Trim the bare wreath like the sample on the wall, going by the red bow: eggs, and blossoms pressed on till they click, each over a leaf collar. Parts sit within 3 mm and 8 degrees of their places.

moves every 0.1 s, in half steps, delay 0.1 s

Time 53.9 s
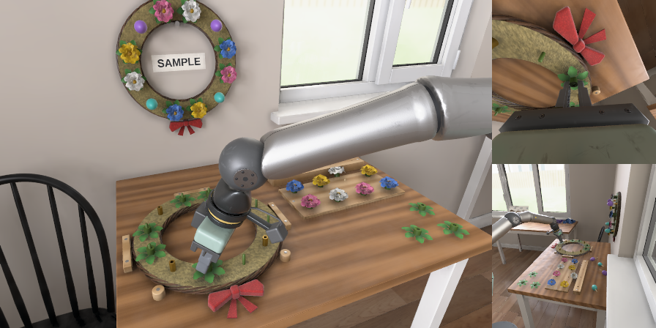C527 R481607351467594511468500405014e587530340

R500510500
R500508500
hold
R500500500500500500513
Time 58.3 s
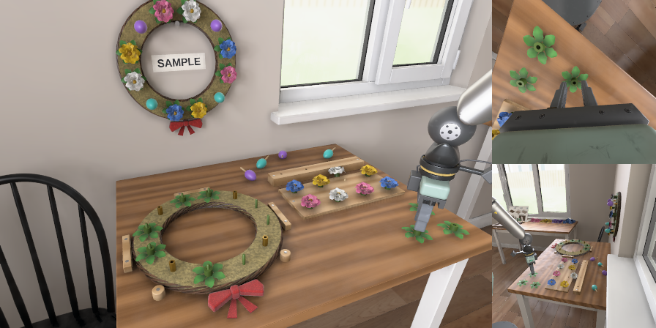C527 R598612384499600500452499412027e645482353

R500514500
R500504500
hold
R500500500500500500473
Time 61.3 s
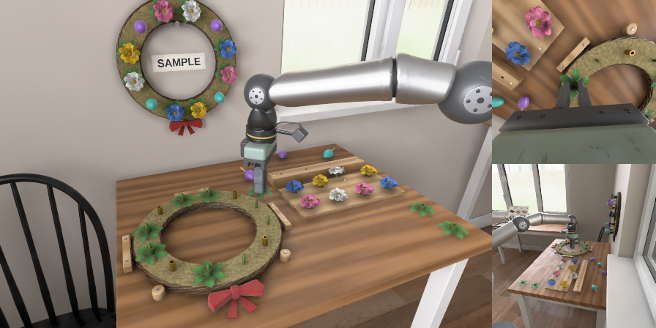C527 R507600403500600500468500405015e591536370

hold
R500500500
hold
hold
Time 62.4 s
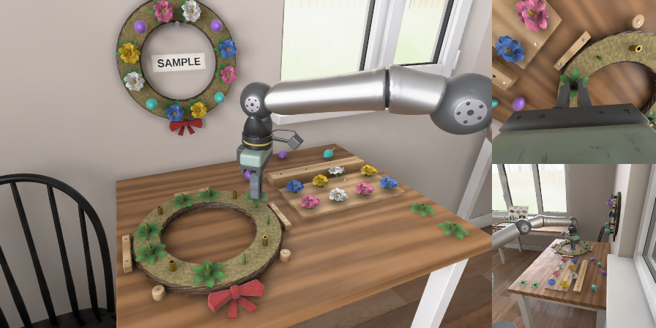C527 R507603403500600500468500405015e591537370

R500510500
R500510500
R500510500
R500512500
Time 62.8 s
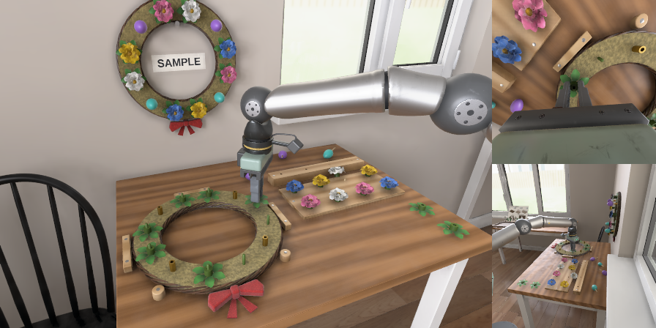C527 R507606403500600500468500405015e590537370

R500512500
R500510500
R500510500
R500512500
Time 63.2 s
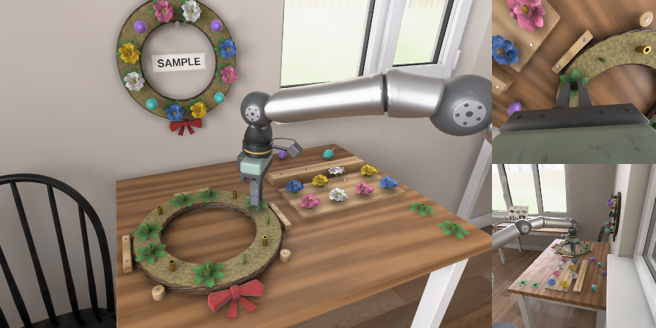C527 R507608403500600500468500405015e590538370

R500512500
R500510500
hold
R500500500500500500512
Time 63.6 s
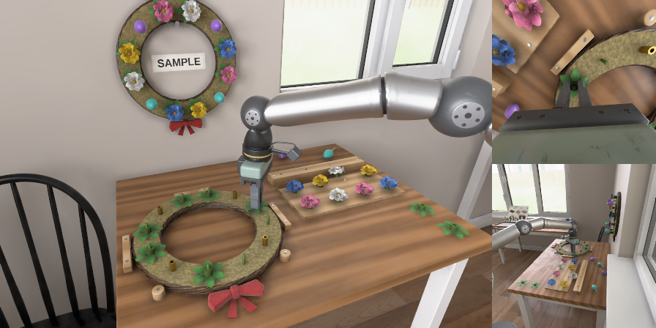C527 R507610403500600500468500405015e590538370

hold
R500500500
hold
hold
hold
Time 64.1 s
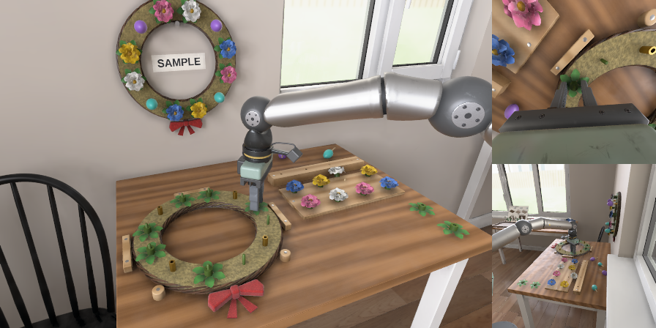C527 R507610403500600500468500405027e590538370

R500482500
R504464500
R525462501500502500500
R551470504500504500500
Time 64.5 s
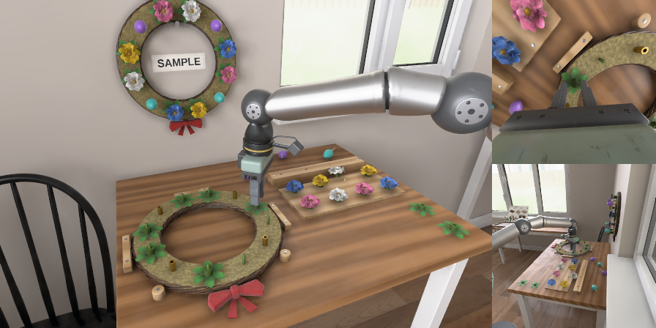C527 R509605403500600500467500405027e592533370

R580476505500506500500
R605482505500510500500
R616484506500512500500
R618488505499512498500
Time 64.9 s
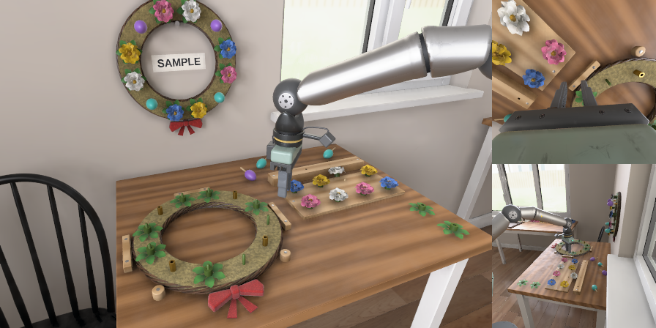C527 R530600404499600500461500408027e607510367

R617492507499512498500
R617492507499512498500
R618492505499512498500
R616494506499512498500
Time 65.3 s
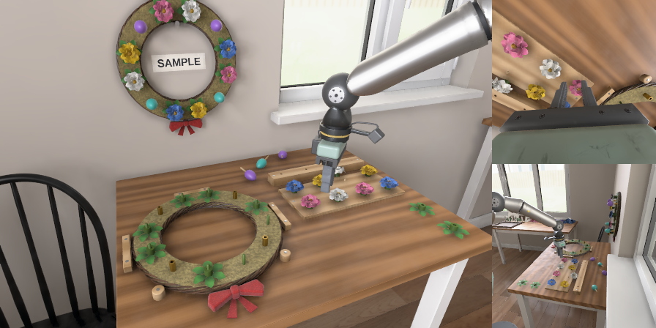C527 R556598405499600500453500412027e623495364

R616496506499512498500
R616496506499512498500
R616498506499512498500
R617500507500512500500
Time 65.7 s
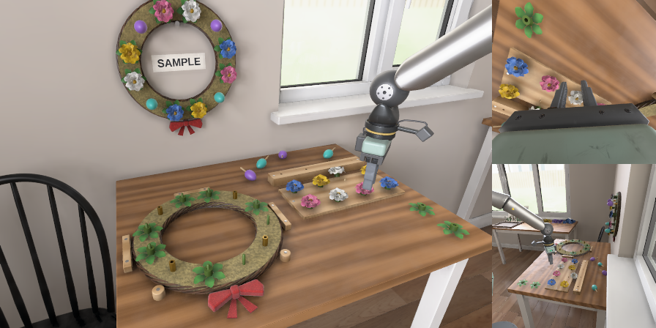C527 R578598406499600500446500416027e635488361

R617502507500512500500
R614504505499510498500
R602510504499508498500
R585518505
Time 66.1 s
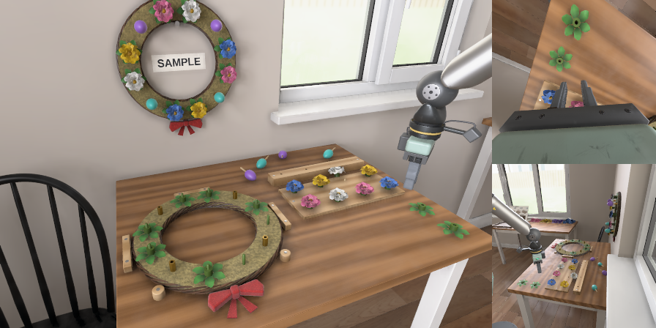C527 R606599407499600500439499421027e652481356

R553526503499502498500
R521530501
R503520501
R500506500
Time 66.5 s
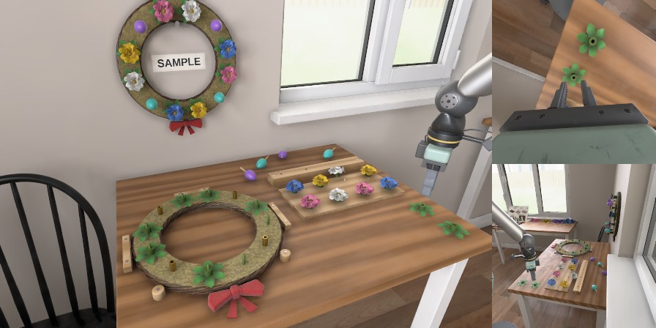C527 R613604407500600499438499422027e653481357

hold
hold
hold
R500516500
R500530500
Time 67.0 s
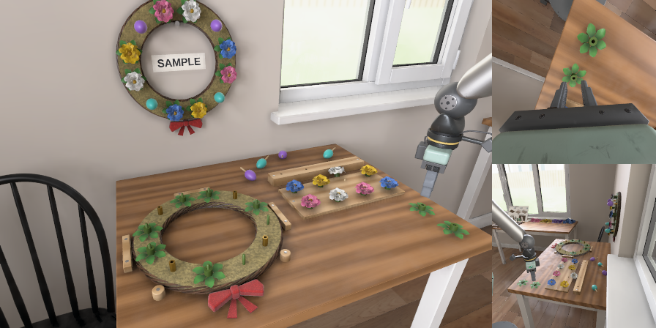C527 R613605407500600500438500422027e652481358

R500538500
R500536500
R500532500
R500526500
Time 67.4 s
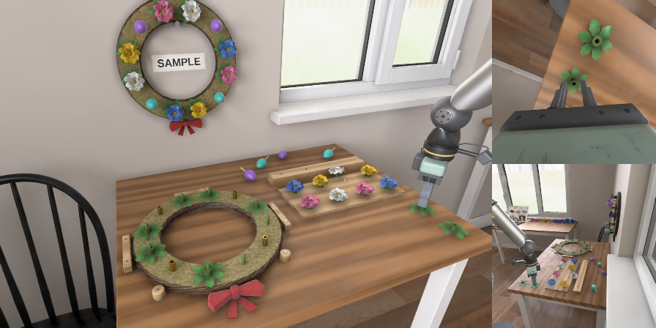C527 R613613407500600499438499422027e648483362

R500516500
hold
hold
R500498500500500500473
hold
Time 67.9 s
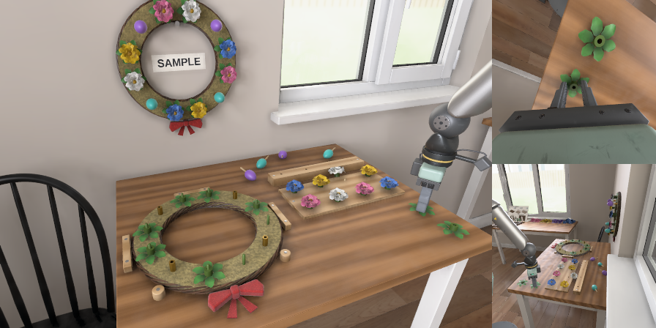C527 R613615407500600499438499422027e646484364

hold
hold
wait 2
R500488500
R497476499
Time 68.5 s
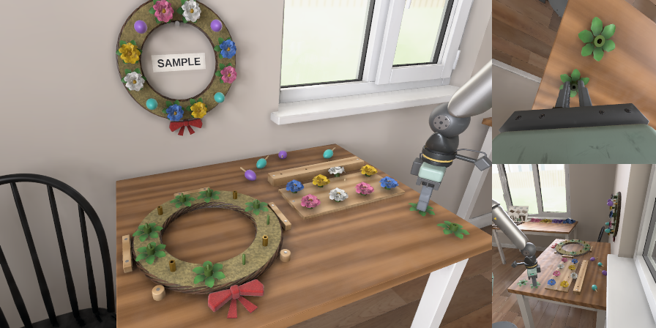C527 R613615407500600499438499422015e646484363

R485468492
R466468485500498500500
R440470474500494500500
R417474463500490500500
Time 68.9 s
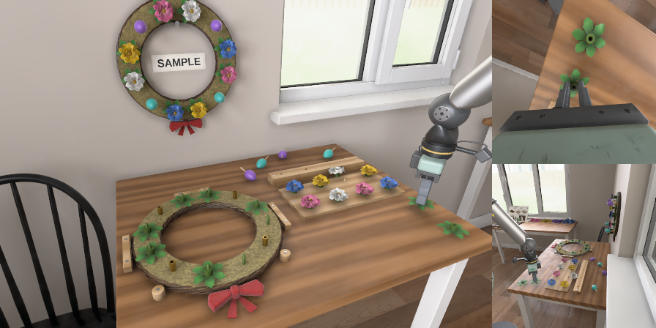C527 R610609406500600500438500421015e648482360

R405478455500488500500
R399480453500486500500
R399482453500484500500
R399484453500486500500
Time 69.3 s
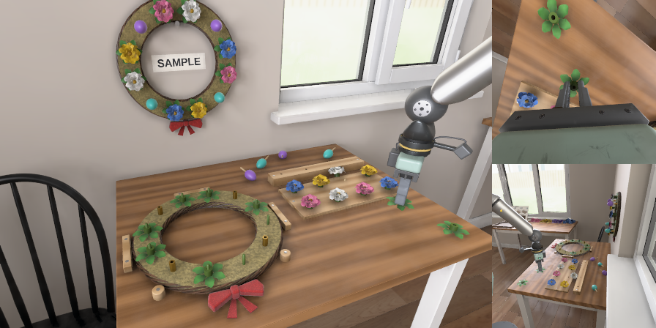C527 R590604397500600500445500416015e642483357

R397486453500486500500
R397488453498484501500e447522488
R399490453499484503500
R399490453501486502500
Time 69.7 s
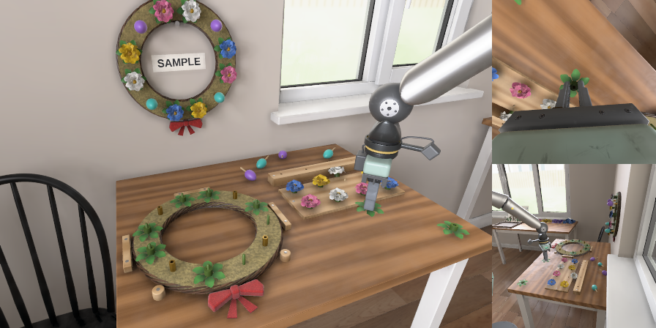C527 R567600387501600500456500410015e632488355

R398490454500486500500
R397492453500486500500
R398494454501486502500
R398494454501486502500
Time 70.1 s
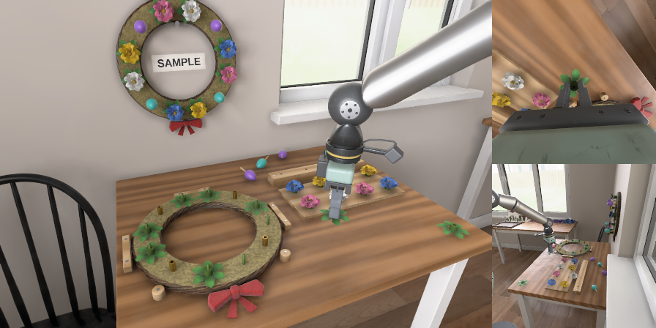C527 R544598377501600500466500406015e619495353

R398496454498486501500
R398498452498486501500
R399500453501486502500
R399502453501486502500
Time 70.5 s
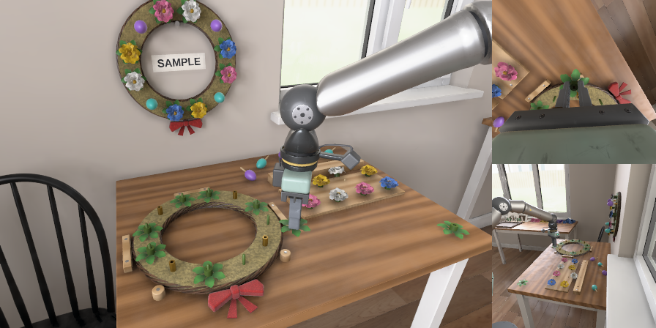C527 R521597367501600499476500403015e604507351

R409508460501490502500
R424512468501494502500
R452518479
R478524491
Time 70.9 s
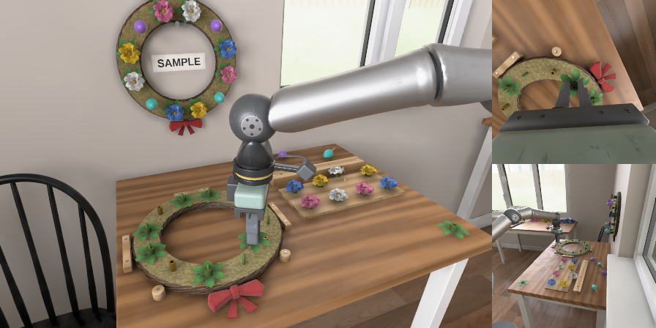C527 R500599357501600500484500401015e589529347

R492516497
hold
hold
hold
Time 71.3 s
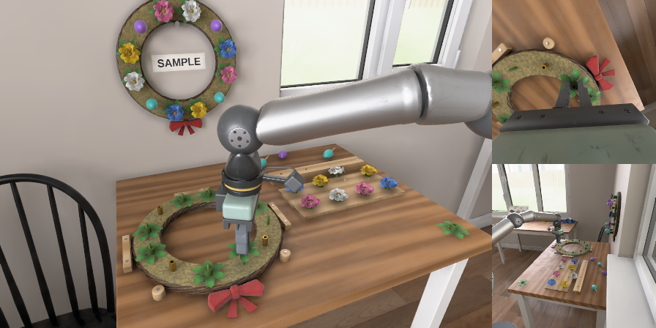C527 R499602357500600500484500401015e588530347

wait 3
R502502499
R502506499
R502510499
R502512499
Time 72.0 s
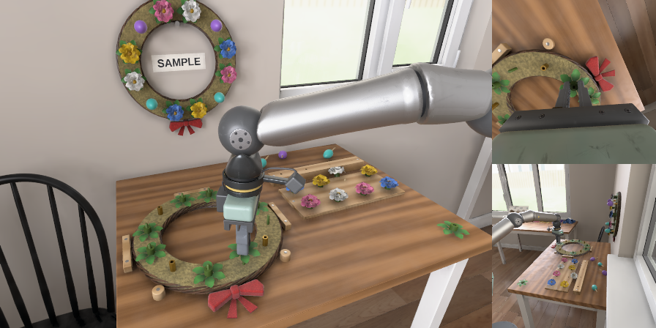C527 R499603356500600500484500401015e588530347

R502510499
R499510498
R499510498
R500512500
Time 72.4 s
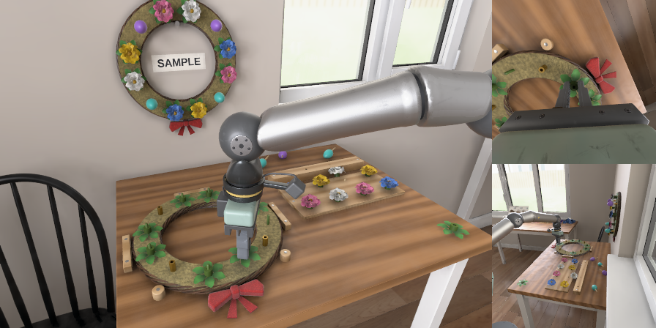C527 R499605356500600500484500401015e588531347

R501512502
R501512502
R500510500
R500510500
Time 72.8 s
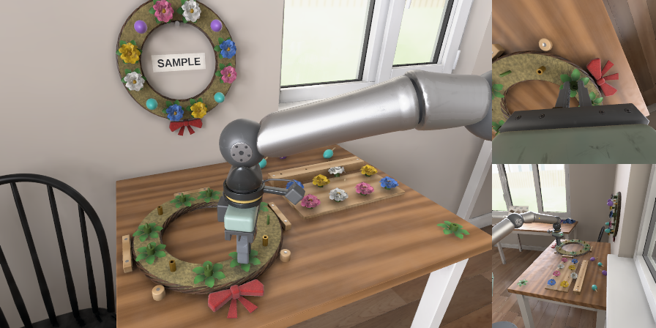C527 R499608356500600500484500401015e587531347

R500510500
R500510500
R500508500
hold
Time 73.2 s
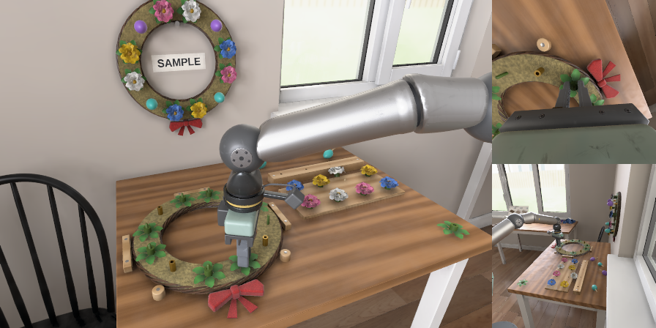C527 R499610356500600500484500401015e587532347

R500500500500500500512
hold
hold
hold
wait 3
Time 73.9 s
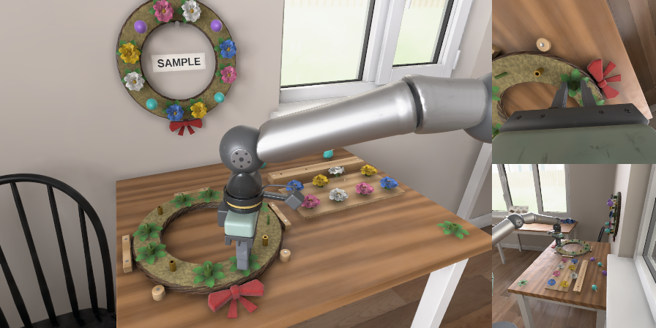C527 R499610356500600500484500401027e587532347

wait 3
R500484500
R503466501500498500500
R521464506498494501500
R544472512498490501500
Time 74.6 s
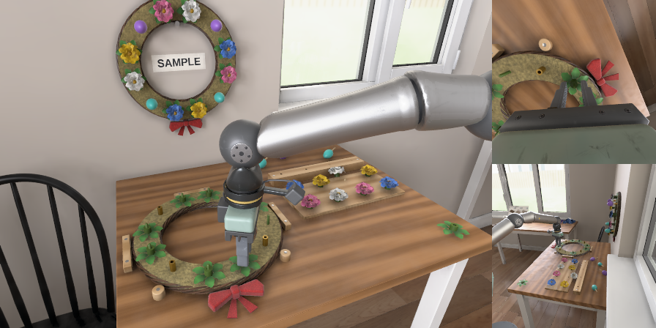C527 R499606356500600500485500401027e588531347

R573478522498480501500
R595482527496470502500
R607486528496466500500
R607488528496462500500
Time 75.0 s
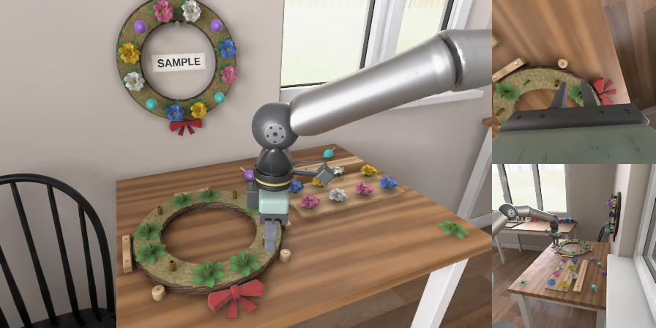C527 R514601360499600498500498400027e600513351

R608490530496460502500
R608492530495460503500
R608494530495460503500
R608494530496460502500
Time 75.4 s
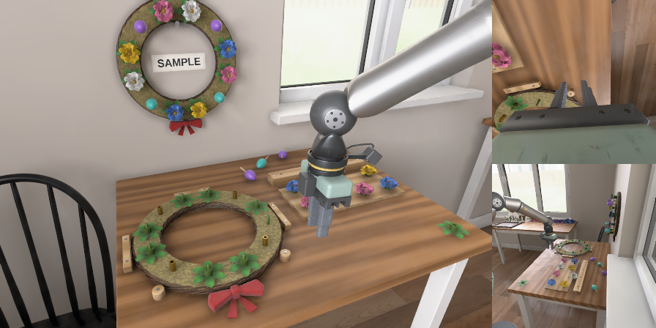C527 R541599367497600494533495406027e622494358

R608494530497462504500
R608494530495462504500
R608496530495460504500
R607496528497460504500
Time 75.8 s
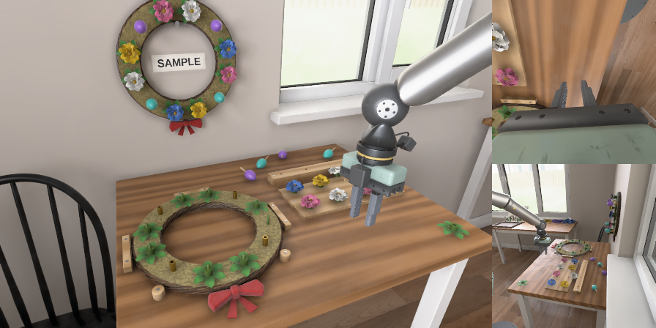C527 R562598373496600491556495418027e635487359

R607498528497460504500
R608498530495462504500
R608500530496462506500
R608500530498462505500
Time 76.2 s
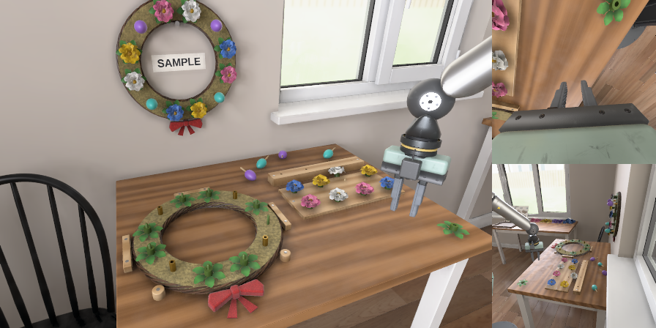C527 R586597379495599487578496438027e651481356

R607502528498464505500
R605506529498468505500
R595510525497474504500
R577516520499482503500
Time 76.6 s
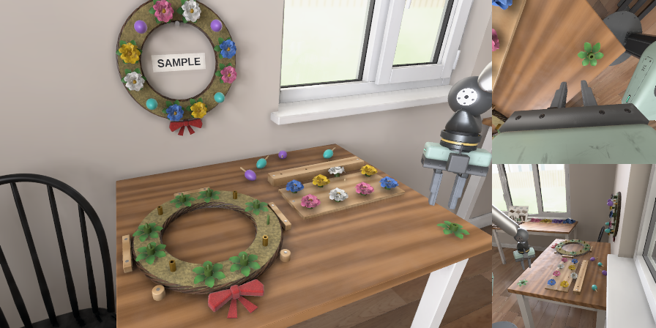C527 R610598385494599484592499461027e662478350

R544524512500490500500
R517528503
R502520499
hold
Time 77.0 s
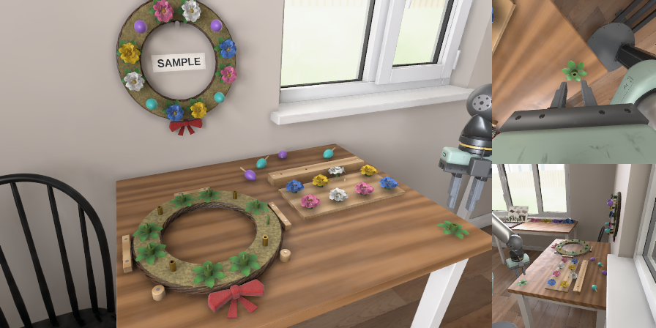C527 R621604387494598483595500469027e663478352

R500500500
hold
hold
hold
R499516498
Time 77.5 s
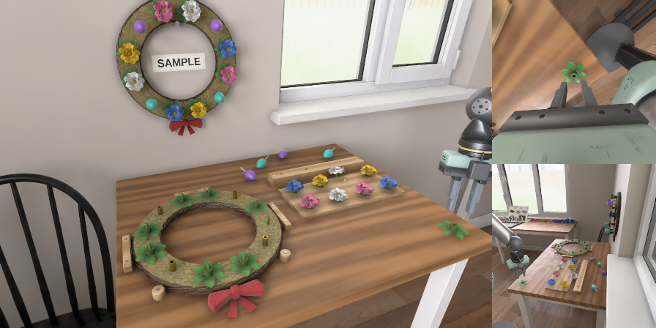C527 R621604387495598483595500469027e663478352

R500530496
R497536495
R499536494
R500534496
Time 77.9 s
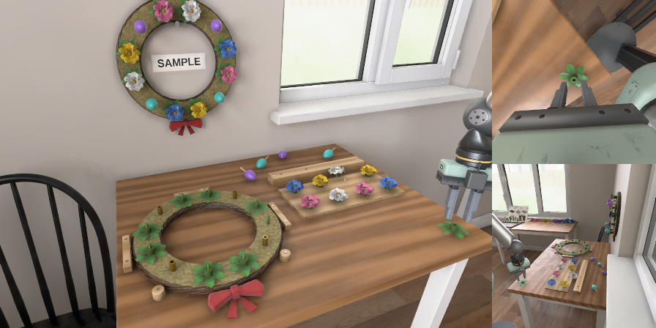C527 R621611386495598483595500469027e660480358

R499526498
R500514500
R500504500
hold
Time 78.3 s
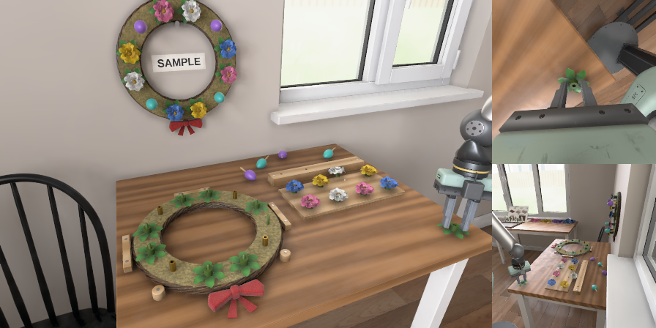C527 R621615386495598483595500469027e658481361

R500500500500500500473
hold
hold
hold
